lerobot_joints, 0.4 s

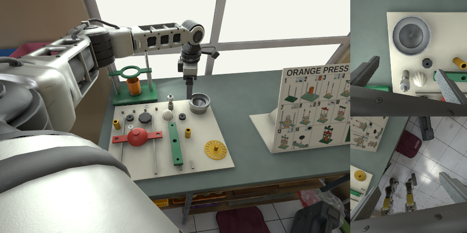R joints 124 33 -109 73 -63 99 -143, 505 -212 407, 0 0 -100, 0 -100 0, 110. L joints 74 50 -79 70 81 -83 145, 534 357 131, 3 -2 -100, -81 -59 -1, 105. Torso joints 467. Base. Head 41 48. Camera 99 52 539, 50 44 -74, 66 -75 0
{"right_j1.pos": 124.4, "right_j2.pos": 33.2, "right_j3.pos": -109.3, "right_j4.pos": 73.2, "right_j5.pos": -63.1, "right_j6.pos": 98.7, "right_j7.pos": -142.8, "right_grip.pos": 100, "left_j1.pos": 74.1, "left_j2.pos": 49.8, "left_j3.pos": -79.2, "left_j4.pos": 69.5, "left_j5.pos": 81.4, "left_j6.pos": -82.9, "left_j7.pos": 145.4, "left_grip.pos": 95, "t1.pos": 467.3, "forward.pos": 0.0, "left.pos": 0.0, "turn_left.pos": 0.0, "pan.pos": 41.4, "tilt.pos": 48.0}

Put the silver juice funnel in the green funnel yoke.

{"right_j1.pos": 124.4, "right_j2.pos": 33.2, "right_j3.pos": -109.3, "right_j4.pos": 73.2, "right_j5.pos": -63.1, "right_j6.pos": 98.7, "right_j7.pos": -142.8, "right_grip.pos": 100, "left_j1.pos": 73.8, "left_j2.pos": 38.1, "left_j3.pos": -80.4, "left_j4.pos": 56.5, "left_j5.pos": 79.7, "left_j6.pos": -82.4, "left_j7.pos": 136.2, "left_grip.pos": 95, "t1.pos": 467.3, "forward.pos": 0.0, "left.pos": 0.1, "turn_left.pos": 0.0, "pan.pos": 41.3, "tilt.pos": 48.0}
